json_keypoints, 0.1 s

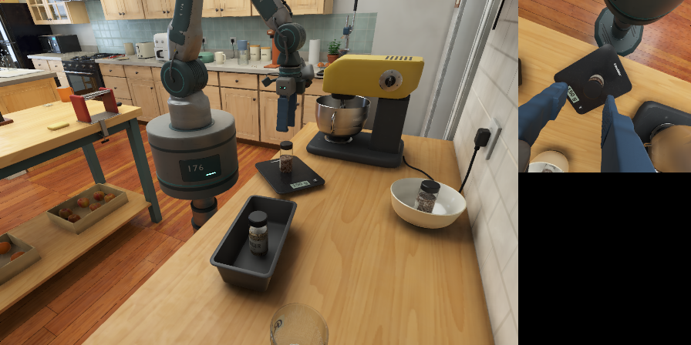R 294 290 178, 1 1 -100, -75 67 -1, 58. Camera 1089 -59 491, -83 25 -50, 31 95 -3
{"arm": {"points": [291.9, 289.2, 298.4, 322.5, 264.0, 178.7, 264.6, 315.8, 178.2]}}

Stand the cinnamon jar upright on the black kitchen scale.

{"arm": {"points": [291.9, 290.0, 342.6, 334.1, 253.8, 223.0, 252.4, 327.0, 222.3]}}
